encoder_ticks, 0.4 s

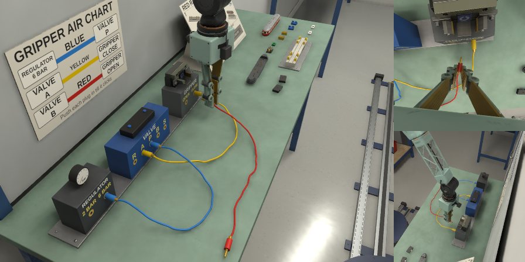R joints 58 46 102 -1 34 8, 448 -661 87, -2 1 -100, -91 -42 1, 13. Torso joints 227. Base. Camera 916 181 750, -34 -69 -64, -90 44 0
2703,2568,3205,2040,2431,2144,13,227,0,0,2048

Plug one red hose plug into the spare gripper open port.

2692,2594,3167,2047,2434,2002,0,227,0,0,2048
